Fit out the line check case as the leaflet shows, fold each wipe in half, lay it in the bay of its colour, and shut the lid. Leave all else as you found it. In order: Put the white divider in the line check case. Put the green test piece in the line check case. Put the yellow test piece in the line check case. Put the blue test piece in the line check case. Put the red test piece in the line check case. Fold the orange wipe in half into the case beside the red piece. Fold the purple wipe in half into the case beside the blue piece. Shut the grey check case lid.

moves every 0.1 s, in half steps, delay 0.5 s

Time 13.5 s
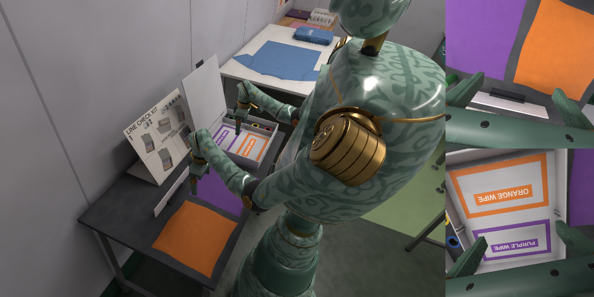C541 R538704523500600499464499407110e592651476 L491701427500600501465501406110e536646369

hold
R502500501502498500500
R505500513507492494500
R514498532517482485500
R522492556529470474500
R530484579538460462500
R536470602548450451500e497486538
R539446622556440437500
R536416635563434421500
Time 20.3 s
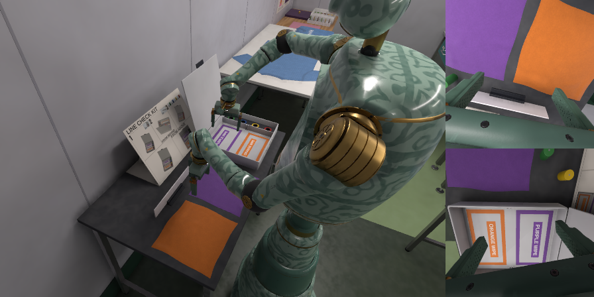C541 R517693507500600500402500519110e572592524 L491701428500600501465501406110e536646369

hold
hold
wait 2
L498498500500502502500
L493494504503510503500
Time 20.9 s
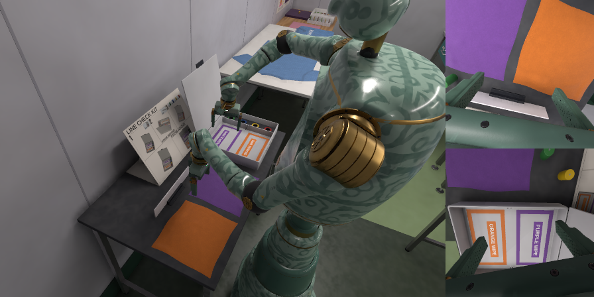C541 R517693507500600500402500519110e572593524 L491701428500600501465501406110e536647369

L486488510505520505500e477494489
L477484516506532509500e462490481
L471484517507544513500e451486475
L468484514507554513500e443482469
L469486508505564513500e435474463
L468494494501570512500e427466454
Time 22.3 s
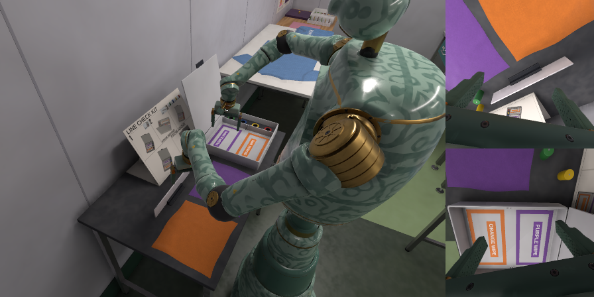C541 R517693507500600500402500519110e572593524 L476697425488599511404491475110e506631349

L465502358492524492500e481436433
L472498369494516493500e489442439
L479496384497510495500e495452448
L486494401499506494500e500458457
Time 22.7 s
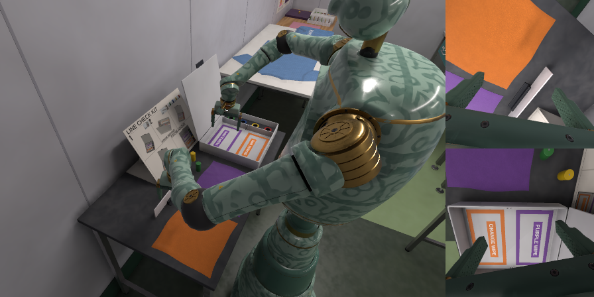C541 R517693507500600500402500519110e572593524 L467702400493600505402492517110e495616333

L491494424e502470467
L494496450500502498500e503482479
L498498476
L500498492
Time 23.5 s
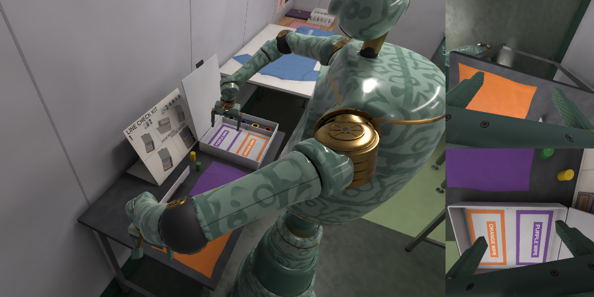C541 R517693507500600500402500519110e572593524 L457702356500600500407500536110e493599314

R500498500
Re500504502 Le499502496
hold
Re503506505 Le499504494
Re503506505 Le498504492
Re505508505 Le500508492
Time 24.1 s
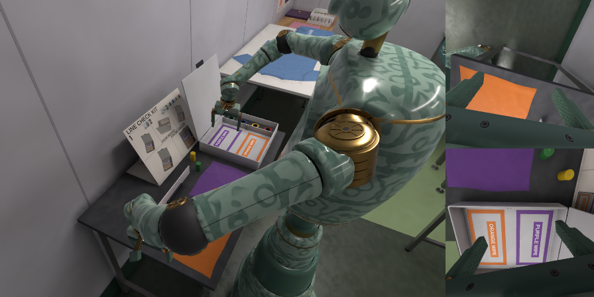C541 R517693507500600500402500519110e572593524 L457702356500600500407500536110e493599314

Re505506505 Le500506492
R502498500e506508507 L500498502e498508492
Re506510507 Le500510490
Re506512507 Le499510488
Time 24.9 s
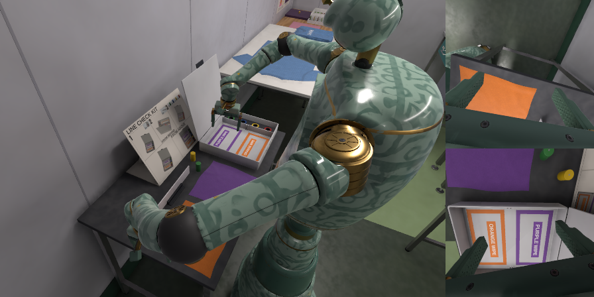C541 R517693507500600500402500519110e574596526 L457702356500600500407500536110e492601311

Re508518508 Le501516487
Re508518506 L500498500e501516487
Re506516507 Le501516487
Re508520508 Le501520485
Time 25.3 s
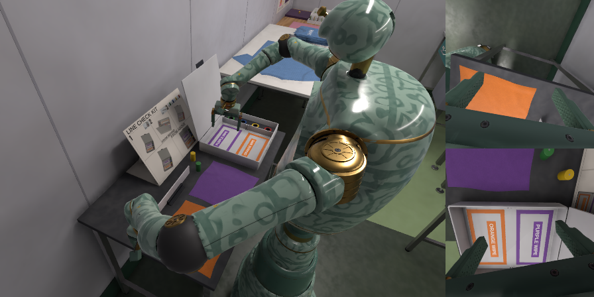C541 R517693507500600500402500519110e575599528 L457701356500600500407500536110e492604308

Re510524508 Le501522485
Re510524508 Le501524485
Re508524508 Le503524487
R502498500e508524506 L500500502e501524489
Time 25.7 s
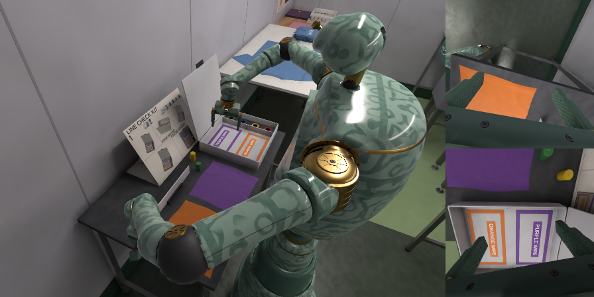C541 R517693507500600500402500519110e577603529 L457701356500600500407500536110e492608305

Re506520507 Le501522489
Re505522505 Le501524489
Re505524505 Le501522489
Re505522505 Le500522492
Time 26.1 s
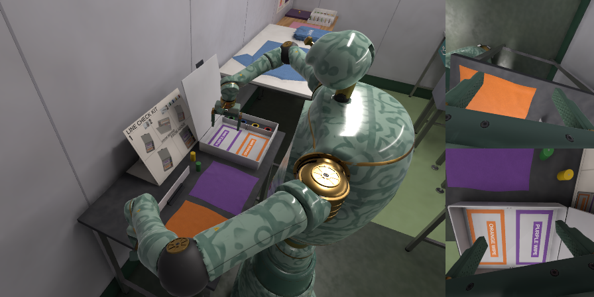C541 R517693507500600500402500519110e579608531 L457701356500600500407500536110e493613302

R502500500502500500500e505526505 L500500500e501526489
Re505526505 Le501524489
Re505526505 Le500524492
Re505528505 Le501528489
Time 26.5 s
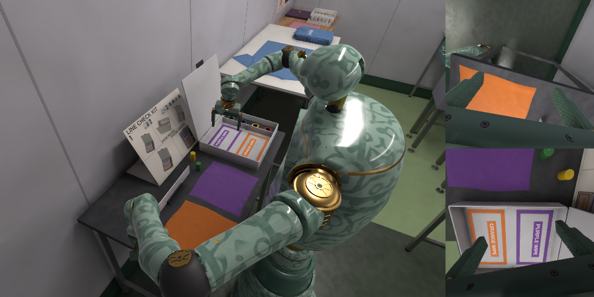C541 R517692507500600500402500519110e581613532 L457701356500600500407500536110e493617300

Re505528505 Le501530489
Re503530505 Le500530492
Re503530505 L500500500e500532492
Re503530505 L500500502e499532494
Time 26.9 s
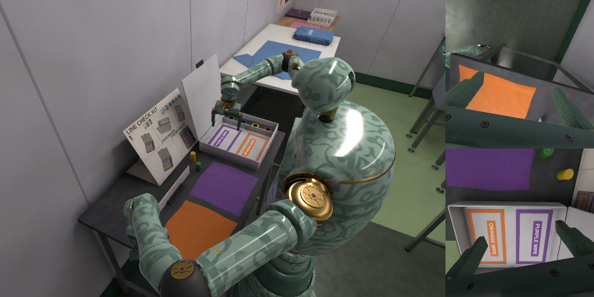C541 R517692507500600500402500519110e582618534 L457701356500600500407500536110e494623297

R502500500e501528504 Le499528494
Re501526504 L500500500e499526494
Re501528504 Le499528494
Re499530504 Le499532494
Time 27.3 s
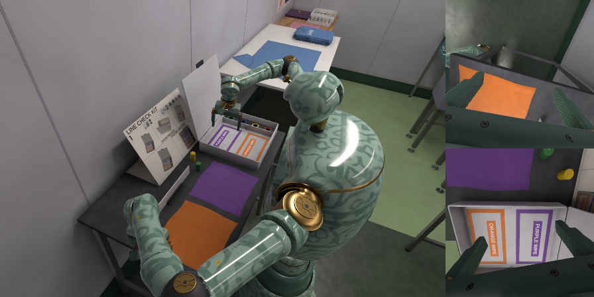C541 R517692507500600500402500519110e583625535 L457701356500600500407500536110e494630295

Re499528504 Le497530495
Re499526502 L500500500e497526497
Re499528504 Le497530497
R500502500e499528502 Le497528497
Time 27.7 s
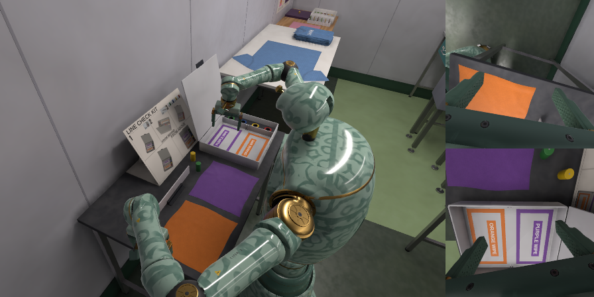C541 R517692507500600500402500519110e584631536 L457701356500600500407500536110e494636294

Re497528503 L500500500e496530499
Re497532503 L500502500e496534499
Re497530503 Le493528498
R502500500e497524503 Le496524499
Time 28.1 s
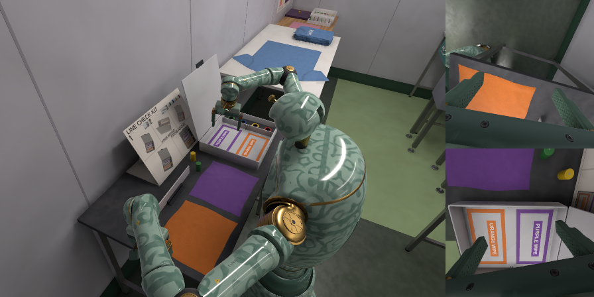C541 R517692507500600500402500519110e584637537 L457701356500600500407500536110e494643293

Re497520503 Le496522501
Re494518501 Le496518501
Le496516501
R500502500e496514501 Le496516501
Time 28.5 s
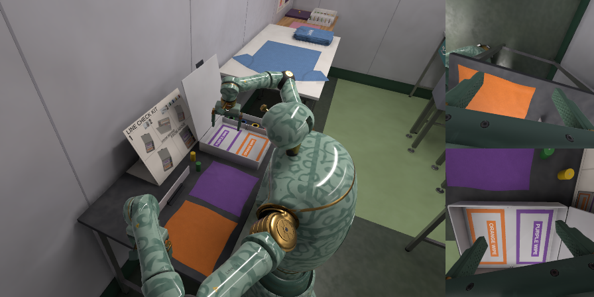C541 R517693507500600500402500519110e583644537 L457701356500600500407500536110e493649292

Re494514501 L500500500
Re496514501 L500502500e494514500
Le496512501
hold
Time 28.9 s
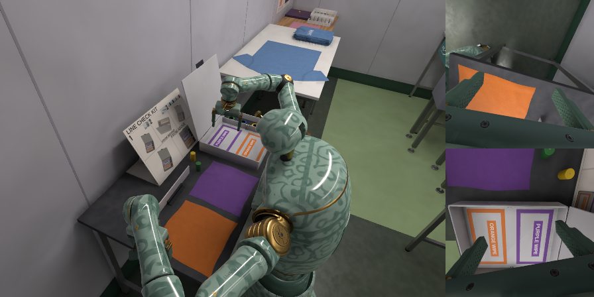C541 R517693507500600500402500519110e582648538 L457701356500600500407500536110e492653292

Re498506500 L500500500e498506500
hold
hold
hold
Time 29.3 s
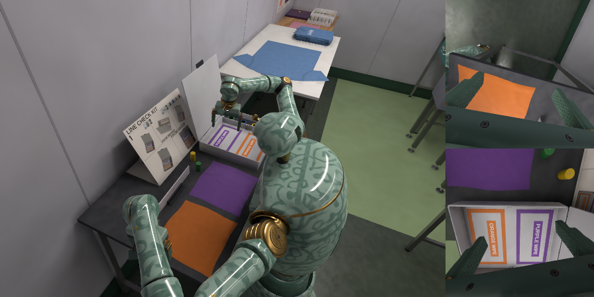C541 R517693507500600500402500519110e582650538 L457702356500600500407500536110e491656292

hold
hold
R483506482500510500460
R466508461500520500460
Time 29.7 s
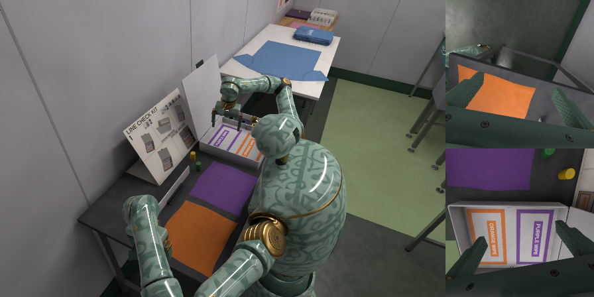C541 R517693507500600500402500518110e581651538 L457702356500600500407500536110e491657292

R451512442498528500460
R441514430498534500460
R437516427498538500466
R435516428499538502500
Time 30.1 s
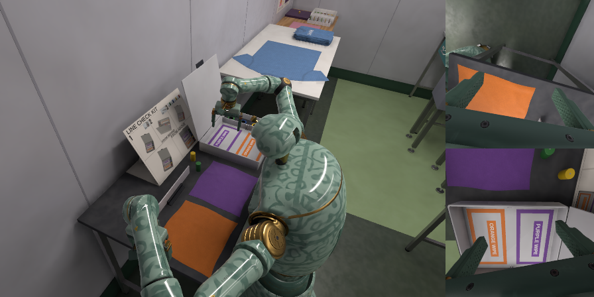C541 R516693506500600500402500521110e580650538 L457701356500600500407500536110e491657292

R436516425499538502500
R436516423499538502500
R434516424499538502500
R437516427499536502500
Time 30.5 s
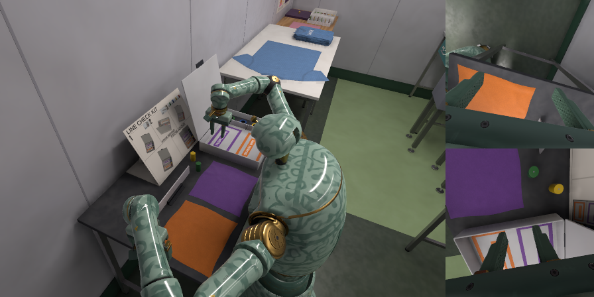C541 R504696492501600500410501544036e562647534 L457702356500600500407500536110e491657293

R436516425499538502500
R437514427499538502500
R434516426499538502500
R434516426500538502500
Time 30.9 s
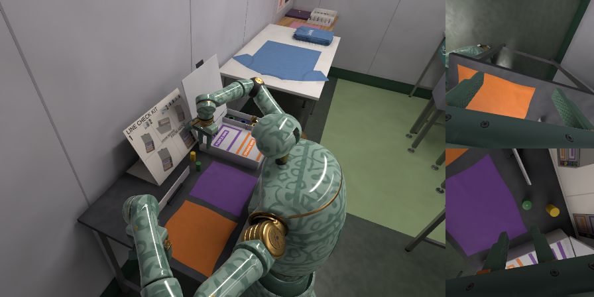C541 R490700476501600500426500567036e543647525 L457702356500600500407500536110e491657293

R436516425500538502500
R439514431499536502500
R449512443499530502500
R463508460499522502500
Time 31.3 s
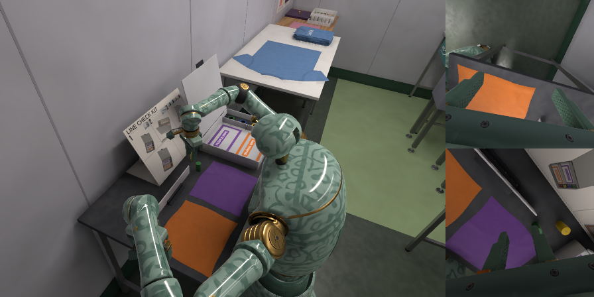C541 R476703460501600500448500585036e527650511 L457702356500600500407500536110e491657293

R481504480
R494500493
hold
R502500500500500500500
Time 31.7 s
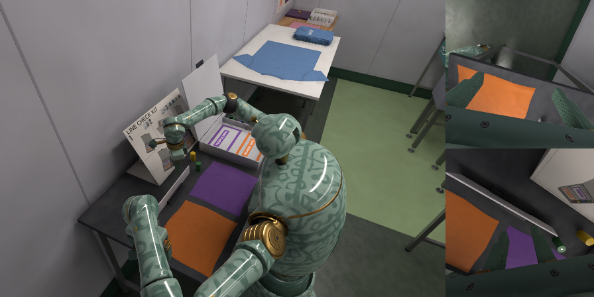C541 R463706446501600500471500596036e516652495 L457702356500600500407500536110e491657293

hold
R500504500500494500500
R502508501500484500500
R504516501500474500500
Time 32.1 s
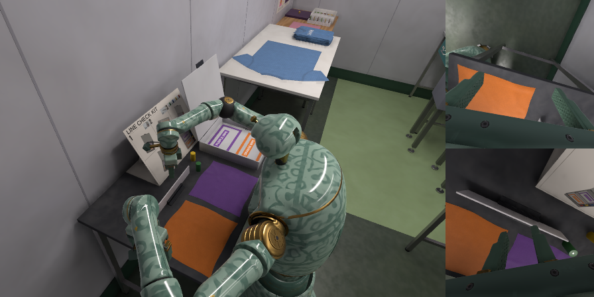C541 R461707443500600500476500597036e514653492 L457702356500600500407500536110e491657292

R504522501500468500500
R504524501500464500500
R504524501500464502500
R504524501502464501500
R505524503502464500500
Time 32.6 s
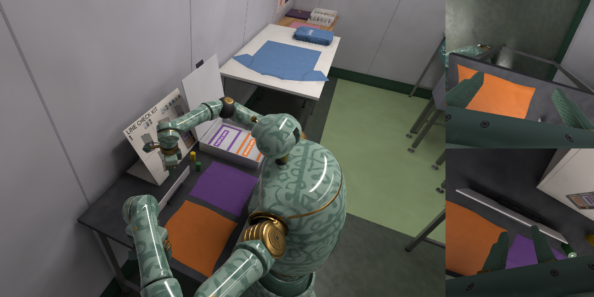C541 R461708443500600500468500595036e514654492 L457702356500600500407500536110e491657292

R506524500500462498500
R504524501500462500500
R504524501500464500500
R504522501500464500500
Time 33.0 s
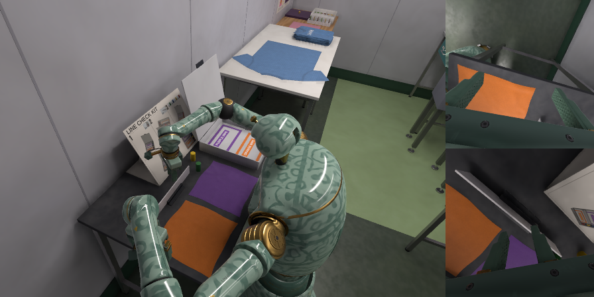C541 R462714443500600500444500583036e514656493 L457702356500600500407500536110e491657292

R504522501500464500500
R504526501500468500500
R504540501500480500500
R502552501
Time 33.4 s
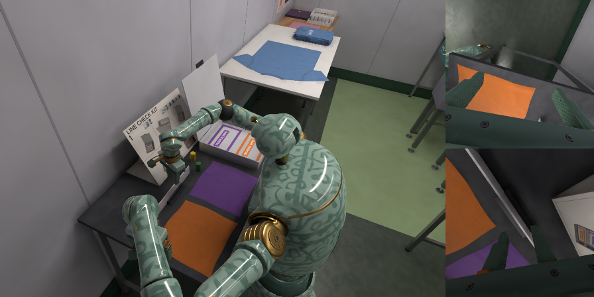C541 R462720444500600500423500564036e514658494 L457702356500600500407500536110e491657292

R500554500500498500500
R500548500
R502528500
R502508500
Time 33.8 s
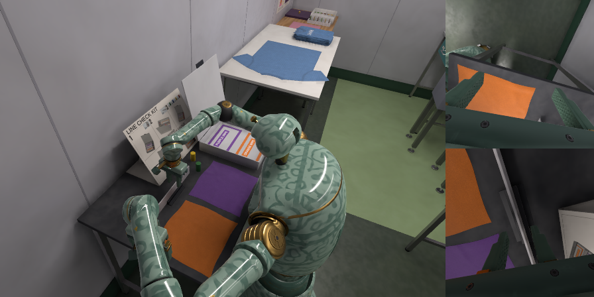C541 R463725444500600500410500543036e514662495 L457702356500600500407500536110e491657292

hold
hold
hold
hold
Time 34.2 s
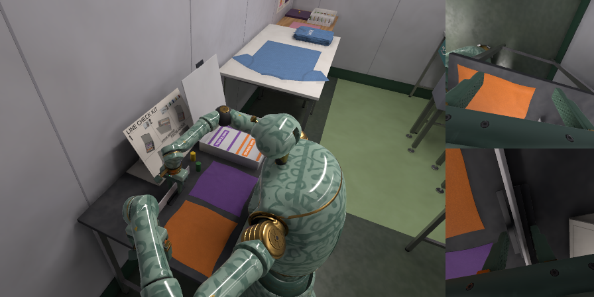C541 R463737444501600500409501541036e513667494 L457702356500600500407500536110e491657292

hold
R502496500
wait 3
R500500502500500502464
hold
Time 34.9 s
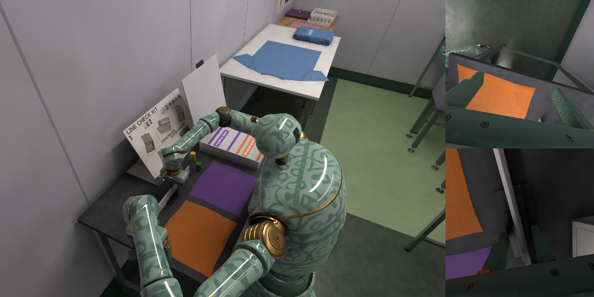C541 R463737444500600500409500541036e513667495 L457702356500600500407500536110e491657292

R502498500500500500500
hold
hold
hold
R502500500500500500514
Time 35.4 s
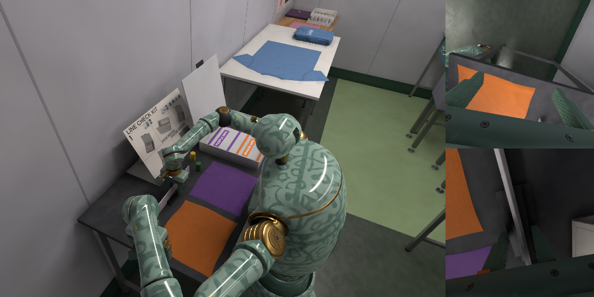C541 R463737444500600500409500541023e513667495 L457702356500600500407500536110e491657292

R502500500500500500509
R500498500
R500498500
R499492496
R497484486
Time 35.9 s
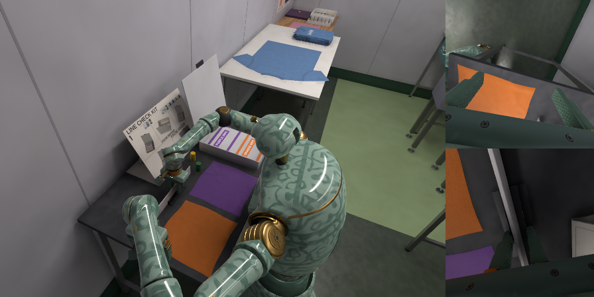C541 R463737444500600500409500541023e513667495 L457702356500600500407500536110e491657292

R495482487
R498490492
hold
hold
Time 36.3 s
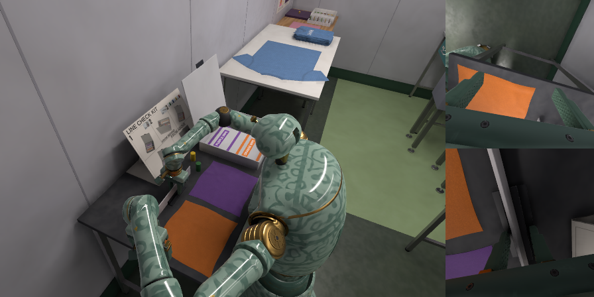C541 R463737444500600500409500541032e513667495 L457702356500600500407500536110e491657292

R500498500
R500498500500500500468
hold
hold
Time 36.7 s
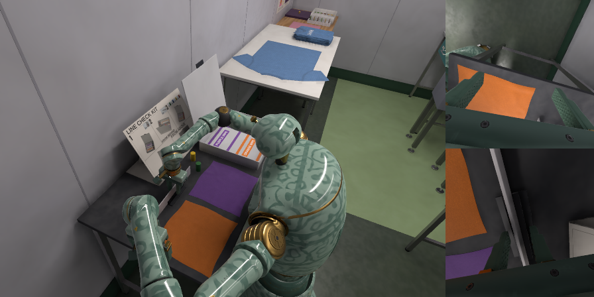C541 R463734442500600500409500541032e512666493 L457702356500600500407500536110e491657292

hold
hold
hold
R502476500
R502450500
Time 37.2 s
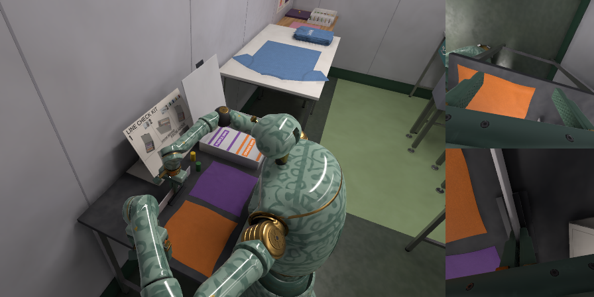C541 R462734442500600500409500541003e512666493 L457702356500600500407500536110e491657292

R502422501
R508408506
R528418530
R549442556
R562470575
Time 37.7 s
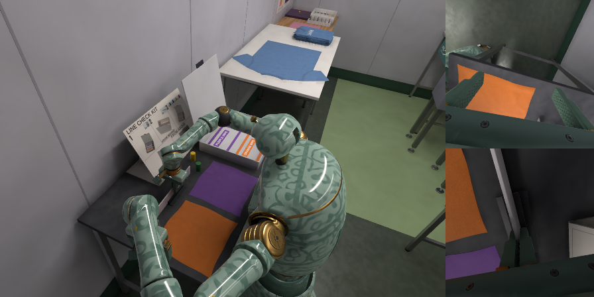C541 R462731442500600500409500541003e513663493 L457702356500600500407500536110e491657292

R568488582
R573496585
R573498585
R573500585
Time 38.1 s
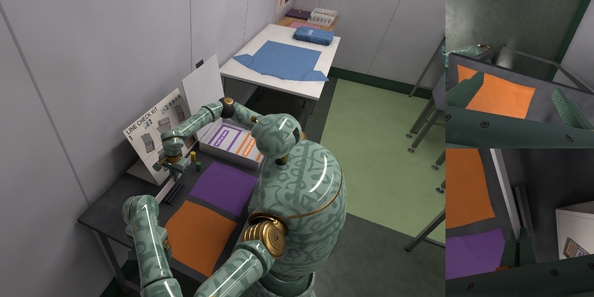C541 R466714446499600500409499541003e519652500 L457702356500600500407500536110e491657292

R573500585
R573500587
R573498587
R573498587
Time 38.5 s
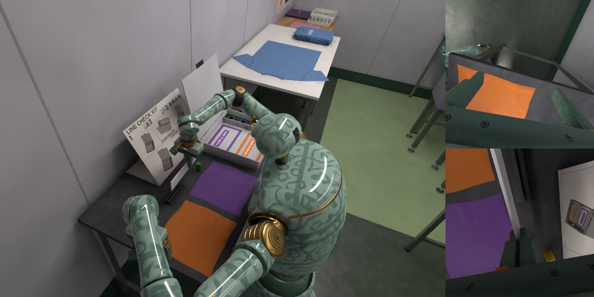C541 R481711464499600500409499541003e534651518 L457702356500600500407500536110e491657292

R573498585
R573500587
R573498587
R573498585
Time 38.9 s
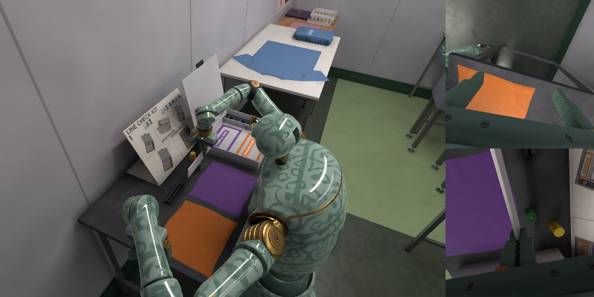C541 R496711482499600499409500541003e554652532 L457702356500600500407500536110e491657292

R573500587
R573500587503502497500
R573500585
R573504585
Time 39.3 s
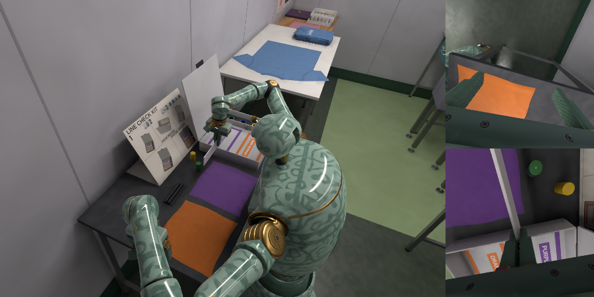C541 R512710501499600499409500541003e577657539 L457702356500600500407500536110e491657292

R567510578
R546528554
R524540529
R509530512
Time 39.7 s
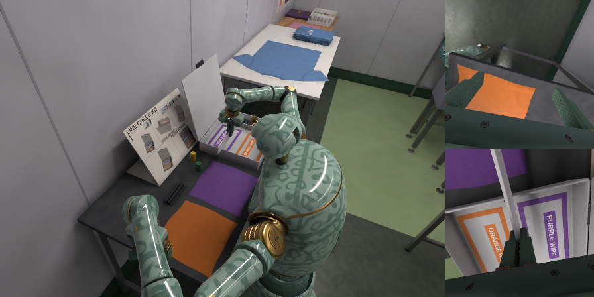C541 R527710519499600500409500541003e599667540 L457702356500600500407500536110e491657292

R503510503
hold
hold
R494516501498500500500
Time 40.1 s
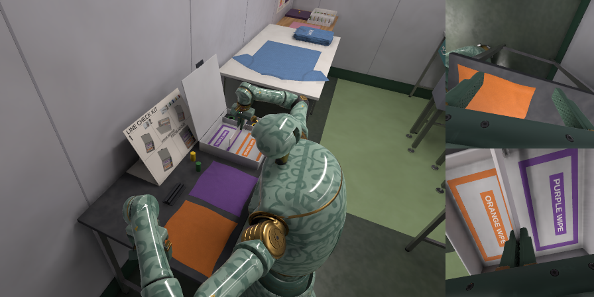C541 R539714533500600500409500542003e610675537 L457702356500600500407500536110e491657292

R490532502
R494532500
R497524497500500500500
R496512493
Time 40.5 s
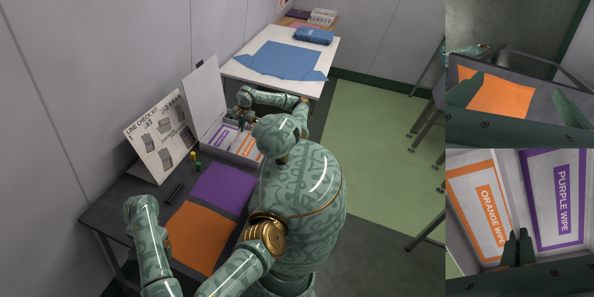C541 R539717534500600500409500542003e610675537 L457702356500600500407500536110e491657292

R496502491
hold
hold
hold
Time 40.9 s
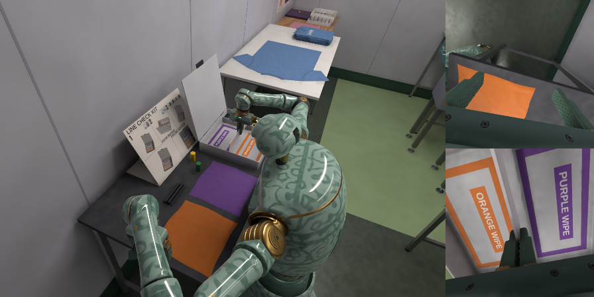C541 R538723534500600499409501542003e610675537 L457702356500600500407500536110e491657292

R501502498
R502508501
R502514501
R502518501
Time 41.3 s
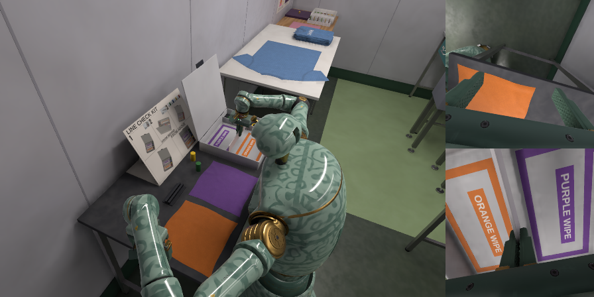C541 R537724533500600500409501542003e609675538 L457702356500600500407500536110e491657293

R502524500
R500532500
R500534500
R500530500
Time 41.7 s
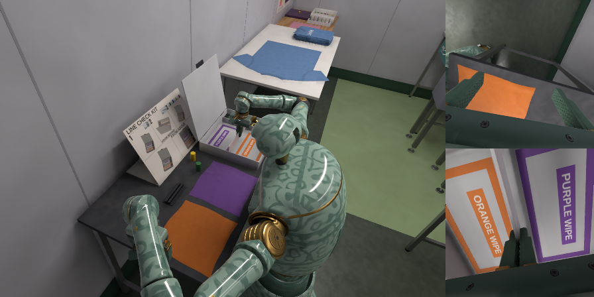C541 R537726534501600499409501542003e609675537 L457702356500600500407500536110e491657292

R502518500
hold
R502506500
hold
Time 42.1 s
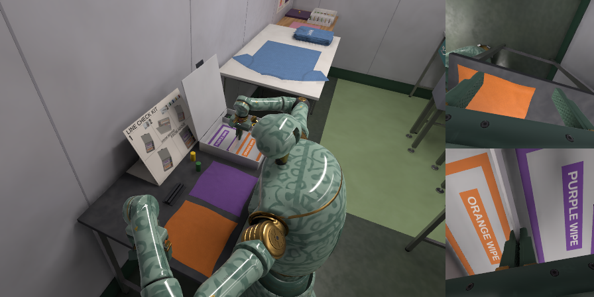C541 R537732534501600499409501542003e609676537 L457702356500600500407500536110e491657292

R502506500500500500540
R502506500500500500540
R502506500500500498539
hold
R500494500
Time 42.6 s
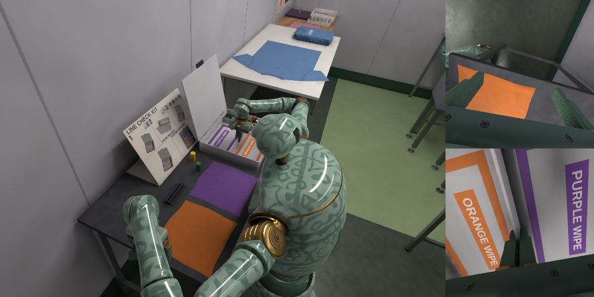C541 R537734534500600499409500542003e610676537 L457702356500600500407500536110e491657292

R500472500
R500448498500500502500
R493426489500498502500
R482418478502496500500
